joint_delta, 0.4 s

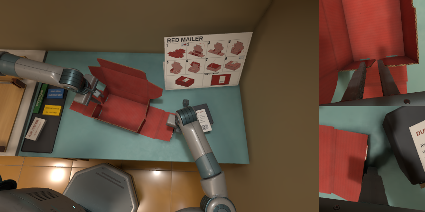R joints 89 50 -86 97 -88 91 -140, 625 -306 815, -1 6 -100, 13 -99 -6, 0. L joints 115 31 -110 110 102 -73 -8, 583 115 889, 13 -4 -99, -98 -12 -13, 28. Torso joints 540. Base. Camera 395 -320 1759, 31 15 -94, 44 -90 0

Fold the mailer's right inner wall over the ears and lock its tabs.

R491530549530524427505500 L492499496498499502498503
